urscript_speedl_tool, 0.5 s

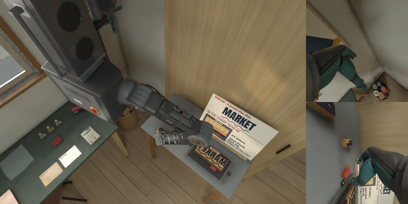R 135 1237 493, 72 67 -17, 23 0 97, 36, tips 15 11 124, 15 82 125, 6 43 74, -10 40 66. L -341 774 1117, 2 100 1, 51 0 -86, 96, tips 15 12 123, 21 -106 124, 4 -106 125, -13 -107 122. Base. Camera 1300, -5 84 54, 100 6 0

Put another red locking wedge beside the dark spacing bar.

speedl(in_tool([0.011, -0.002, 0.041, 0.00, 0.00, 0.00]), a=5) # right
rq_move(160) # right
set_thumb([0.000, 0.000, 0.000]) # right
set_index([0.000, 0.000, 0.000]) # right
set_middle([0.000, 0.000, 0.000]) # right
set_ring([0.000, 0.000, 0.000]) # right
speedl(in_tool([0.000, 0.000, 0.000, 0.00, 0.00, 0.00]), a=5) # left
rq_move(0) # left
set_thumb([0.000, 0.000, 0.000]) # left
set_index([0.000, 0.000, 0.000]) # left
set_middle([0.000, 0.000, 0.000]) # left
set_ring([0.000, 0.000, 0.000]) # left
set_base([0.000, 0.000, 0.000])
